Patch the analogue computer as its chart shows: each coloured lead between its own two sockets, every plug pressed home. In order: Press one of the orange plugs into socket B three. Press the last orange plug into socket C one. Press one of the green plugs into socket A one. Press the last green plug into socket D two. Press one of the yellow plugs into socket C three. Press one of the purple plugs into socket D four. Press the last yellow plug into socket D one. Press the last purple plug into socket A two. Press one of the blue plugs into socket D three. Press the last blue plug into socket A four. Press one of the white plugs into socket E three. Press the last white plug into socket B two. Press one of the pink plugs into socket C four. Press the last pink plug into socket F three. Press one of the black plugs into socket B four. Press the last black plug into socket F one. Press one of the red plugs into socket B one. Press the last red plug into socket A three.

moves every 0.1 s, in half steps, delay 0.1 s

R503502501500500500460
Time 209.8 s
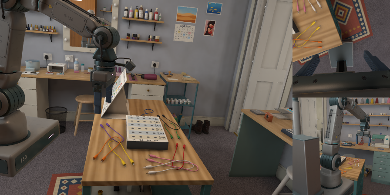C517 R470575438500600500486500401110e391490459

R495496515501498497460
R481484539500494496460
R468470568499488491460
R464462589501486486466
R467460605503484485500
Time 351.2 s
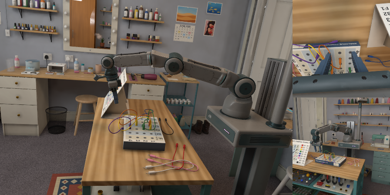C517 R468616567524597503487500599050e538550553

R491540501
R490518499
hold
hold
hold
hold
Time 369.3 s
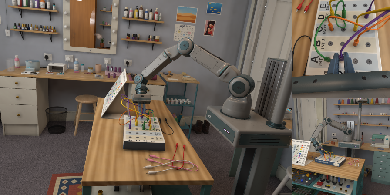C517 R507634578512579440402501481012e560528597

R496508505498500501500
R495508508503500501500
R495508508514500504500
R496508505514500504508
R497508502500500500500
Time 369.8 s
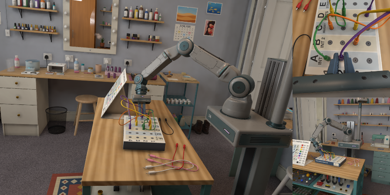C517 R507635578512581443402500480012e560527596

R496508505489500497500
hold
hold
R497506499500500500500
hold
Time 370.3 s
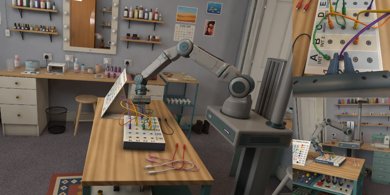C517 R507636579513579439402500480012e560530598

hold
hold
R496512500500500500490
R496522500
R497528502
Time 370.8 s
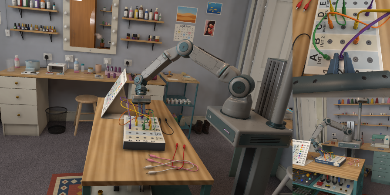C517 R507636579513578439402500480011e559531598

R497532502499500503500
R497526502
R496524500503502501500
R496518500
R497512499
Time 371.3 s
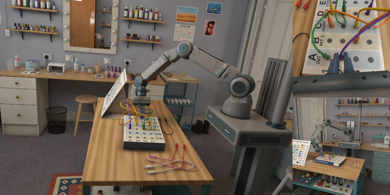C517 R507637579512577438402499480011e559532599

hold
hold
R497510499500500500510
hold
hold
